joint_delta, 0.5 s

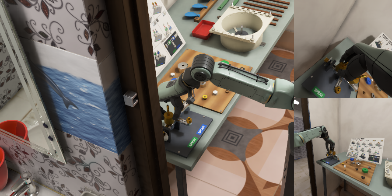R joints -86 3 109 -5 -75 9, 118 514 102, 0 0 -100, 23 97 0, 25, tips 19 35 148, 30 79 150, 7 79 149, -13 52 68. Torso joints 789. Camera -1084 283 1347, 71 18 -68, 15 -98 -10

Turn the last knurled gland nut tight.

R447512487369456706485t507547478i497475491m500478490r500500500
